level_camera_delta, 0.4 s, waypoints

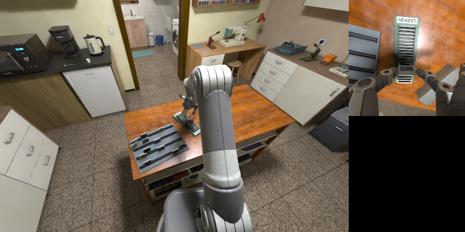R 117 710 674, 5 100 4, 77 -6 63, 45, tips 0 -35 175, 30 126 156, 0 34 178, -30 126 156. Camera 832, 0 73 68, 100 0 0

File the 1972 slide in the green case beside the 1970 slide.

R500503499500500500486t500507498i500499500m500490498r500500500
